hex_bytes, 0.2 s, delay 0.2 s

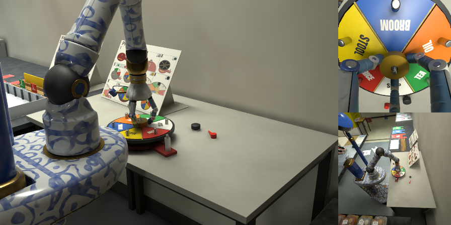R -116 506 1276, 0 100 1, 38 0 92, 48, tips 0 -31 146, 29 16 146, -28 16 146. Base. Camera 576, -1 35 94, 100 2 0

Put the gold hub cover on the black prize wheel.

8008027EC800800800C448008008008008008007FF7EC801800800800
